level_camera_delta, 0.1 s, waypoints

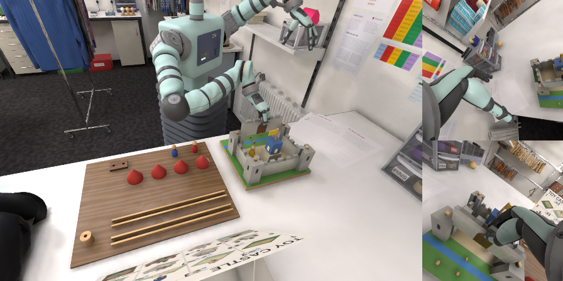R 219 458 664, 26 97 5, 34 -5 -94, 5, tips 13 32 104, 17 49 104, 4 49 105. L 321 212 801, 0 100 0, -82 0 58, 81, tips 13 10 103, 18 -89 104, 3 -90 105. Base. Camera 1567, 2 65 76, 100 -4 0

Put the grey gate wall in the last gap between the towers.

R500553500501501500495t500516493i500491497m500492496 L500500500500500500500 B500500500
